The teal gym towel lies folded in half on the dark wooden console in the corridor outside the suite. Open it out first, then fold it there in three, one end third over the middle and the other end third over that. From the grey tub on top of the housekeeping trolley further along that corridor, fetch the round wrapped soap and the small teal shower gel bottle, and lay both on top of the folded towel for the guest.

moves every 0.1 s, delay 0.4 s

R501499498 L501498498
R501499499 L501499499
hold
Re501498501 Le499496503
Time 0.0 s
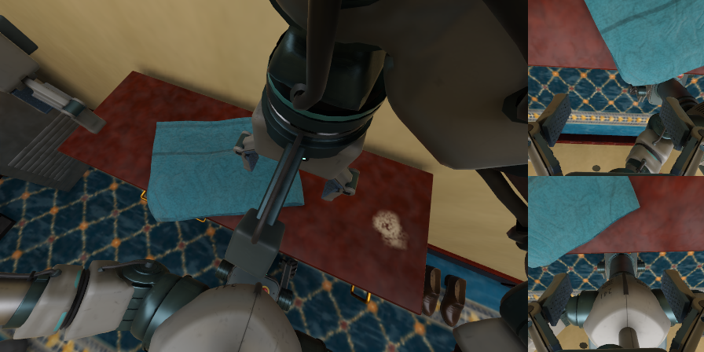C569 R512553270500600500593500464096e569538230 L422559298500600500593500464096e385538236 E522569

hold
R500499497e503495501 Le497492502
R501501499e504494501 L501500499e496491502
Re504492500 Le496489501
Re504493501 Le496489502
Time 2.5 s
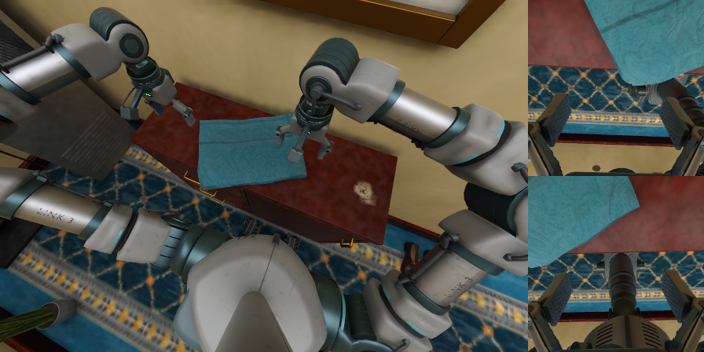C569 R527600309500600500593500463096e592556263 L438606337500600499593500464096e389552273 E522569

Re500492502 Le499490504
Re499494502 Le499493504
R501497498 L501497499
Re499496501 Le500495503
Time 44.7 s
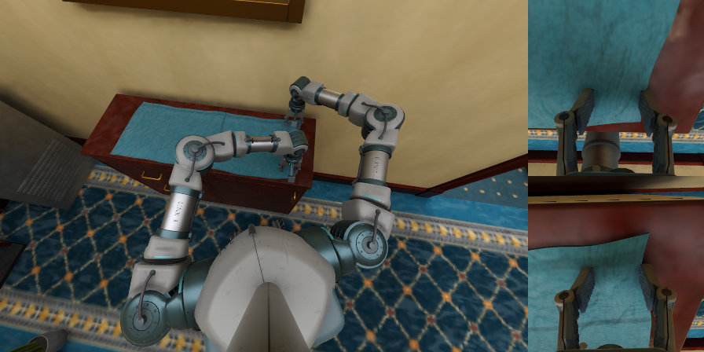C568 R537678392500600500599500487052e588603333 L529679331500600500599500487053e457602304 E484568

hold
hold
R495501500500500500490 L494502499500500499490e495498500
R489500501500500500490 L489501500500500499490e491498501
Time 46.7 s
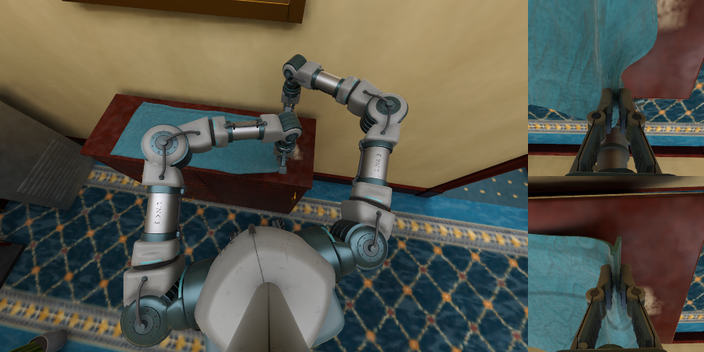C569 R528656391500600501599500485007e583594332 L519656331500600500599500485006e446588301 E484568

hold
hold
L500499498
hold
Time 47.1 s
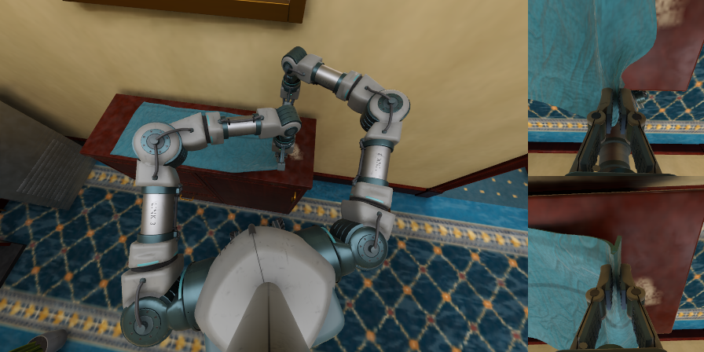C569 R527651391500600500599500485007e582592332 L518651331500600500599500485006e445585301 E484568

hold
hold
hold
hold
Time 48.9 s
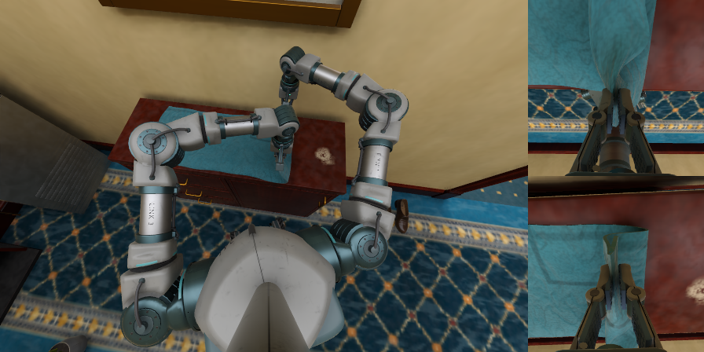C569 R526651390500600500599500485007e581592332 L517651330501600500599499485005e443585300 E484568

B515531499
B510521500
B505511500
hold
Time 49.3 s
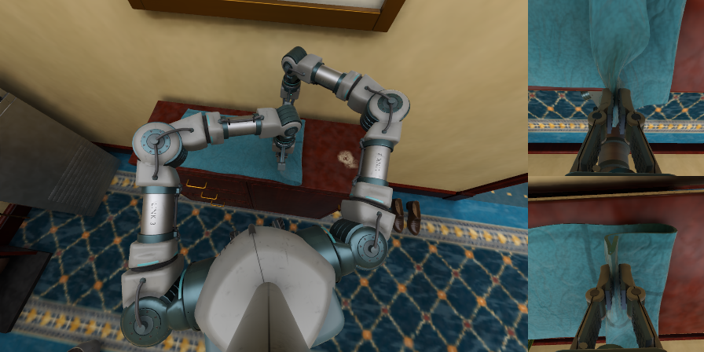C569 R528651391500600500599500485007e584592332 L519651330501600500599499485005e446585301 E484568

hold
hold
hold
hold
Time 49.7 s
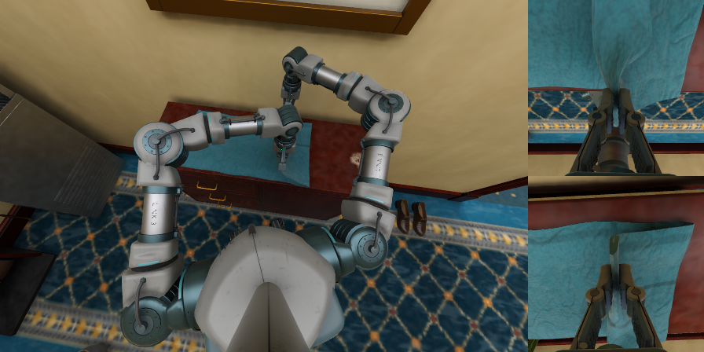C568 R530651391501600500599499485007e586592332 L520651331501600500599499485005e449586301 E484568

hold
hold
hold
hold
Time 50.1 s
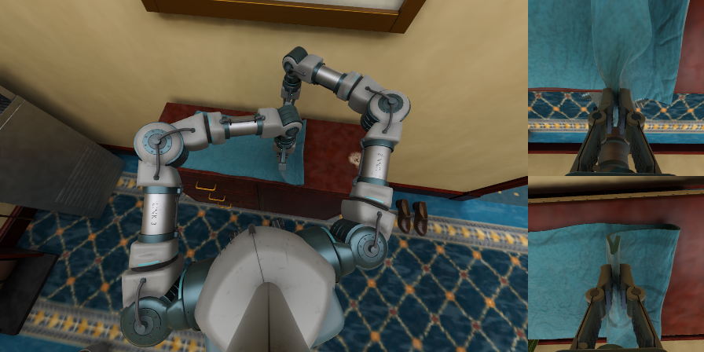C569 R528651391500600500599500485007e582592332 L519651330500600500599500485005e445586300 E484568

hold
hold
hold
hold
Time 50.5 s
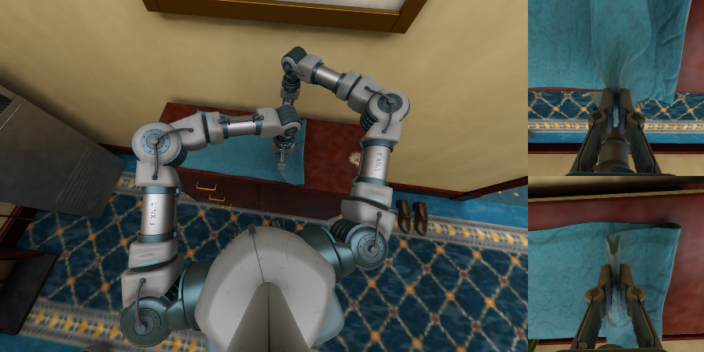C569 R527651391500600500599500485007e582592332 L518651330501600500599499485005e444585300 E484568

hold
R490508499 L487507499
R482518499 L476517500
R478523499 L472521501
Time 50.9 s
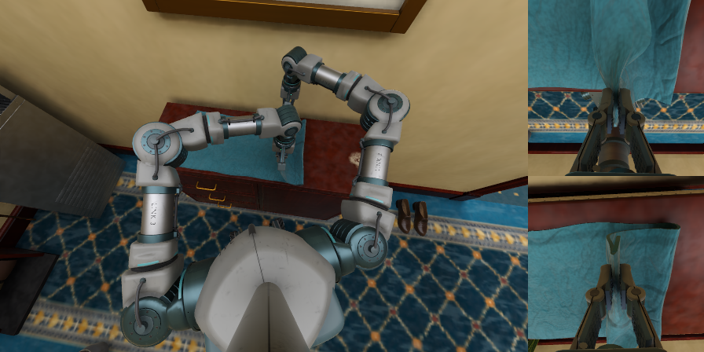C569 R527651391500600500599500485007e582592332 L518651330500600500599500485005e445585300 E484568

R478522500 L473520501500499500500
R480520499 L475518500
R481518499 L477517500
R483516500 L480517500e488509500
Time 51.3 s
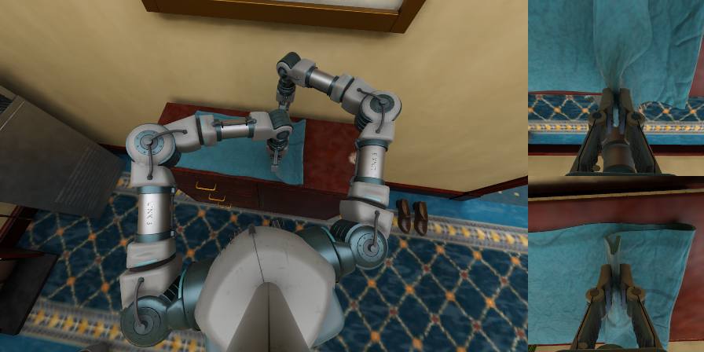C569 R522657391500600500599500485007e579594333 L512657331501600500599499485005e439587301 E484568

R485515500500499500500 L483515501e492506500
R486515500 L486514501
R488513500 L487512500
R493509499 L492508499
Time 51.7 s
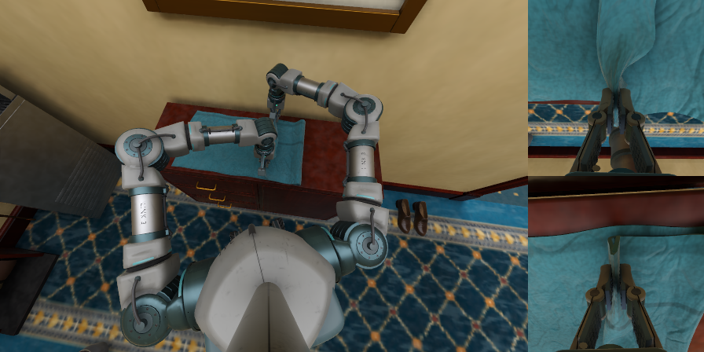C569 R514667391500600500599500485007e572599336 L502665331501600500599499486005e431592301 E484568

L497501500
L499499499500500501500
hold
hold
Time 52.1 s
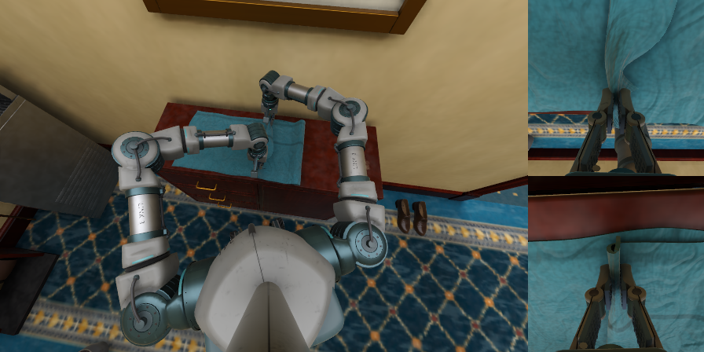C568 R509673393500600499599499486008e565604338 L496673332501600500599499486005e426595301 E484568

hold
hold
hold
R493499500 L490499496
R487499501 L480499493
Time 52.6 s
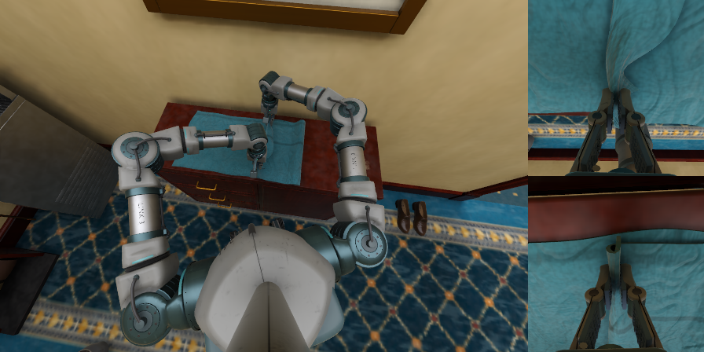C568 R508674393500600500599500486008e565604338 L496673333500600500599500486005e426595300 E484568

R484499500 L475499491
R484499500 L475499491
R485499501 L475499491
R487498501501500501500 L478499491
R493497501 L486499493
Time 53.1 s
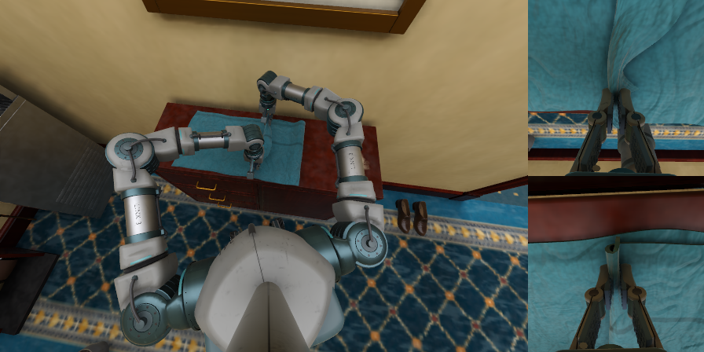C569 R505674393500600499599500486008e561605338 L491673331500600500599500486005e421595299 E484568

Le499498499
R501498501
hold
L500499497
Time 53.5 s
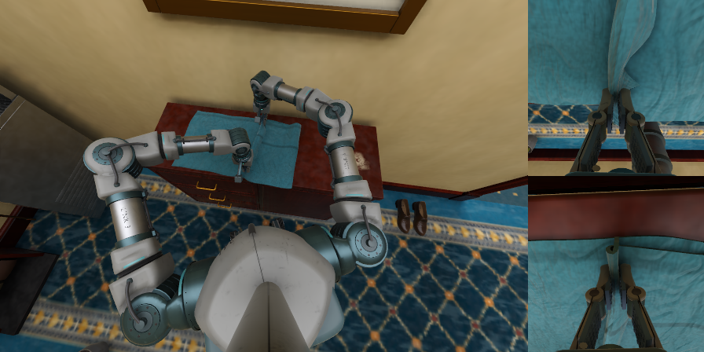C569 R499674393500600499599500486007e556606338 L481673328501600501599499486005e412594295 E484568

R503495500 L502497497
R512485500502500498500 L513487498499500499500
R522473500503500496500 L526475500499500497500
R527467499504500496500 L533469501499500497500
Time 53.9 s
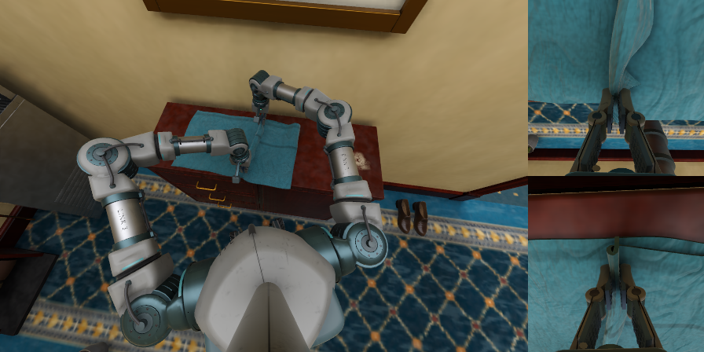C569 R499673393500600499599500486007e555606337 L480672327500600501599500486005e412592294 E484568

R528466499504501496500e517478496 L534468501499500497500e513496504
R526467499503501496500 L533468502499500496500e522491505
R525467498502500495500 L532468502499500496500e524488504
R526466498502500495500 L532467502499500496500e524489503
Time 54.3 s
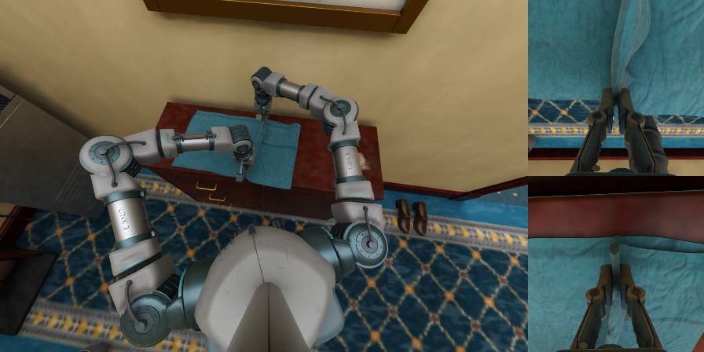C569 R504668393502600501599498486007e560602337 L486667328502600500599498486005e416591295 E484568

R526465497503500495500 L531466501499500495500
R526462496503501495500 L530463500500500494500
R525459496502501494500 L529461499500500494500
R525458496502501493500 L529460499499500495500
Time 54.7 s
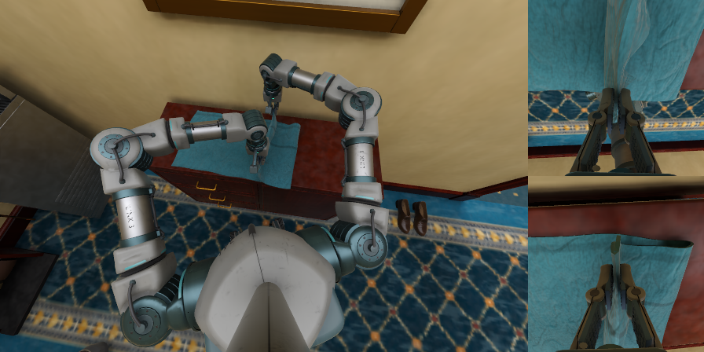C569 R515655393508599506599493486007e568592335 L500654330507600499599493487005e425586297 E484568

R526459496503501493500 L529460499499500495500
R526459496503501494500 L529460500499500494500e522489497
R526459496503501494500 L529461499500500494500
R526463496502501494500 L528464498500500494500
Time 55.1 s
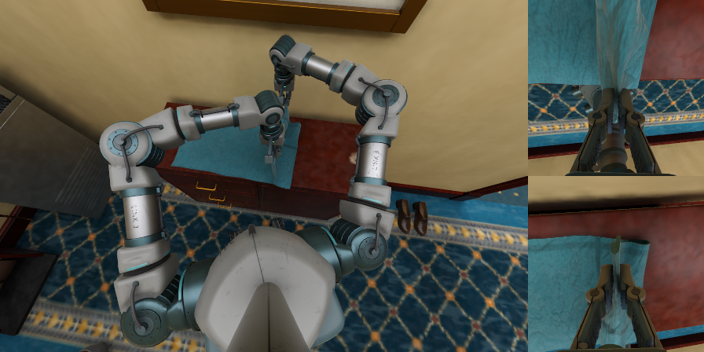C569 R526638392516598510598486485007e576584331 L514638330514599498598485487005e433581298 E484568

R525471495502501494500 L528471498499500495500
R524488496501501495500 L527488498499500495500
R524505496499500496500 L526506496500500495500
R524518495497500496500e513507498 L524518495500500496500
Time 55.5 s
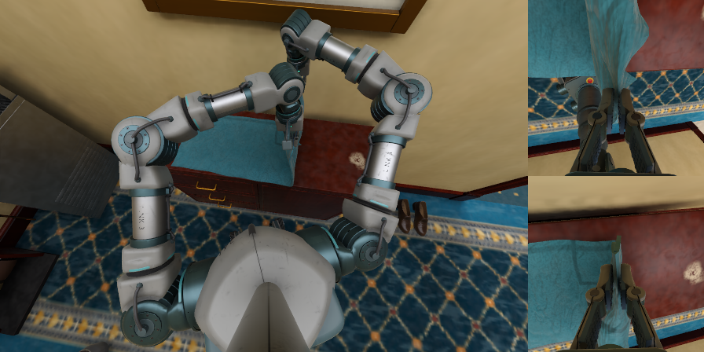C569 R538621391524596514596478482007e581576327 L527621331522598497597478487005e444576297 E484568

R523524494497501496500 L524524494500500496500
R522525494498501497500 L524525494500500496500e513514503
R520523495498501498500 L522523494500500497500
R512513496498500498500 L513513495500500498500
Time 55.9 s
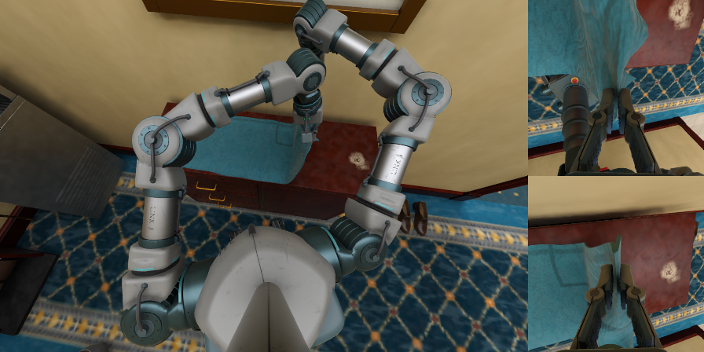C568 R549616390531594515594472482007e587574324 L539615331528596496595471487005e453576297 E484568

R503503497 L503503497
hold
R498497498
hold
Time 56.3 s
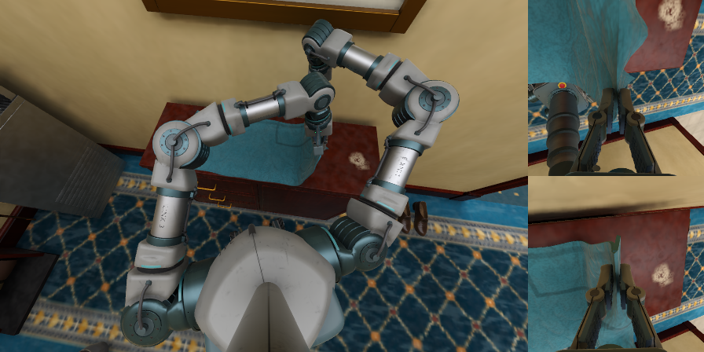C569 R559627388535593511593467481007e594578323 L550627329532594495594467487005e459582298 E484568

hold
hold
R499499499 L498499499500500499500
hold
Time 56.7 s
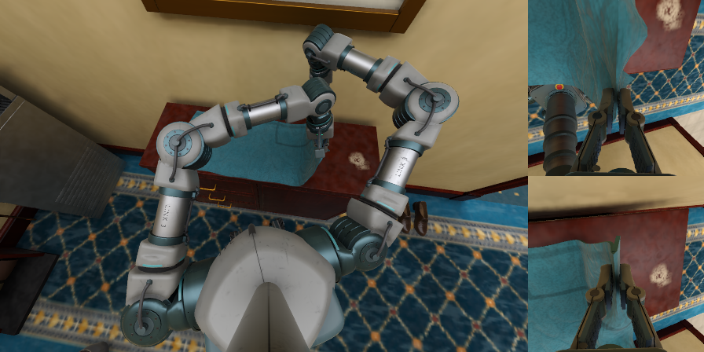C569 R560629388536593510592466482007e594578323 L551628328533594495593466487005e459582298 E484568

hold
hold
L500498498
hold
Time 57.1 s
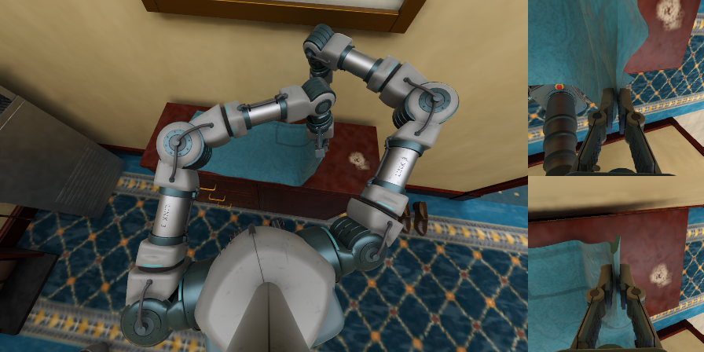C569 R560629388536593510592466482007e594579323 L551628329534594495593466487005e459583299 E484568

hold
R486510499499500503500 L484510499501500503500
R472522500499500506500 L470522500501500505500
R466527501498499506500 L465527501500500506500
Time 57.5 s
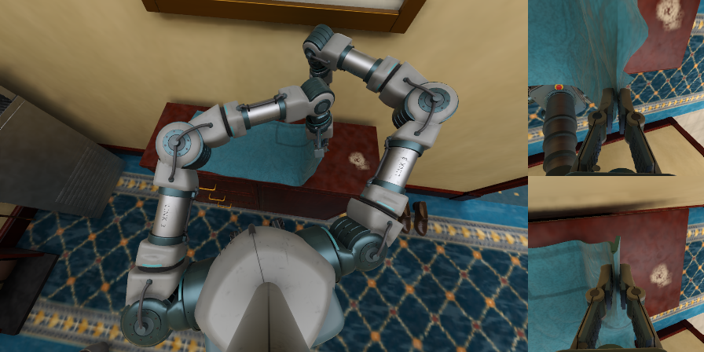C569 R560629388536593510592466482007e594579323 L551628329534594495593466487005e459583299 E484568

R465526501498499507500 L465526501500500507500
R467525500498499508500 L466526500501500507500e484504502
R468525500498499508500 L467525499501500507500
R468525500499499507500 L467525500501500507500
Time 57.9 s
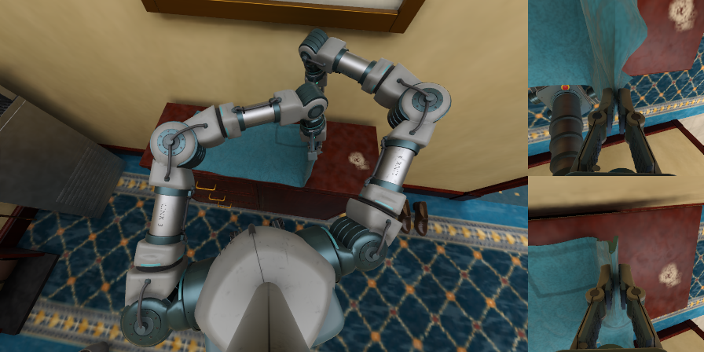C568 R554634389532594509594470482007e591581325 L544633329530595496594470487005e453584300 E484568

R469526501499500507500 L467526501501500507500
R468526501498500508500e482515509 L467526501501500508500
R469526501498499509500 L467526501501500508500
R469525501499499509500 L467525502502500508500
